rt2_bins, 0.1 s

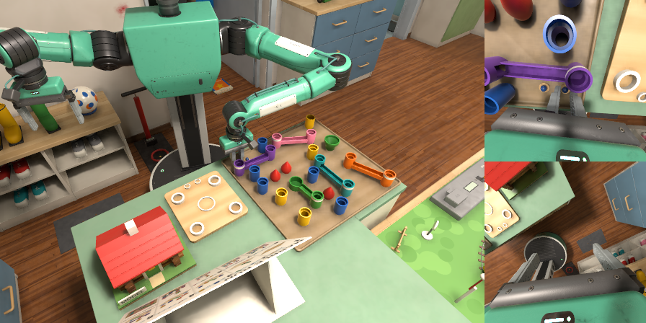R 451 -352 1071, 0 0 -100, 0 -100 0, 110. L 443 149 791, 0 1 -100, 25 -97 -1, 19. Base. Camera 1192 1 1561, -68 15 -71, 23 97 -1

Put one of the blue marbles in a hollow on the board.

0 128 128 128 128 128 128 0 128 128 126 128 128 128 210 128 128 128
